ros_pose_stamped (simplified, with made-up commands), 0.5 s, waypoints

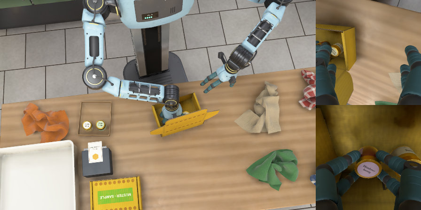R 486 -45 38, 18 0 -98, -2 100 0, 23, tips 19 -20 130, 19 19 130, -19 21 130, -19 -22 130. L 416 179 151, 3 -27 -96, -6 96 -27, 112, tips 19 66 131, 19 -66 131, -19 -66 132, -19 66 131. Base. Camera 863 -200 1411, -32 7 -94, 27 96 -2
right_pose: {position: {x: 0.4860, y: -0.0455, z: 0.0384}, orientation: {x: -0.012, y: 0.996, z: 0.001, w: 0.088}}
right_gripper: {position: 0.0228}
right_thumb: {thumb_x: 0.0191, thumb_y: -0.0197, thumb_z: 0.1296}
right_index: {index_x: 0.0186, index_y: 0.0193, index_z: 0.1299}
right_middle: {middle_x: -0.0186, middle_y: 0.0212, middle_z: 0.1303}
right_ring: {ring_x: -0.0186, ring_y: -0.0218, ring_z: 0.1304}
left_pose: {position: {x: 0.4161, y: 0.1789, z: 0.1506}, orientation: {x: -0.032, y: 0.990, z: -0.135, w: 0.013}}
left_gripper: {position: 0.1117}
left_thumb: {thumb_x: 0.0186, thumb_y: 0.0662, thumb_z: 0.1312}
left_index: {index_x: 0.0186, index_y: -0.0663, index_z: 0.1314}
left_middle: {middle_x: -0.0186, middle_y: -0.0664, middle_z: 0.1316}
left_ring: {ring_x: -0.0186, ring_y: 0.0664, ring_z: 0.1314}
base: {forward: 0.0000, left: 0.0000, turn_left: 0.000}

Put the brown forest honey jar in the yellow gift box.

right_pose: {position: {x: 0.4864, y: -0.0451, z: 0.0382}, orientation: {x: -0.011, y: 0.996, z: 0.005, w: 0.087}}
right_gripper: {position: 0.0430}
right_thumb: {thumb_x: 0.0186, thumb_y: -0.0298, thumb_z: 0.1306}
right_index: {index_x: 0.0186, index_y: 0.0300, index_z: 0.1309}
right_middle: {middle_x: -0.0186, middle_y: 0.0293, middle_z: 0.1314}
right_ring: {ring_x: -0.0186, ring_y: -0.0288, ring_z: 0.1315}
left_pose: {position: {x: 0.4163, y: 0.1786, z: 0.1501}, orientation: {x: -0.032, y: 0.990, z: -0.135, w: 0.013}}
left_thumb: {thumb_x: 0.0187, thumb_y: 0.0653, thumb_z: 0.1310}
left_index: {index_x: 0.0186, index_y: -0.0662, index_z: 0.1314}
left_middle: {middle_x: -0.0186, middle_y: -0.0663, middle_z: 0.1317}
left_ring: {ring_x: -0.0186, ring_y: 0.0663, ring_z: 0.1315}
base: {forward: 0.0005, left: 0.0003, turn_left: 0.000}
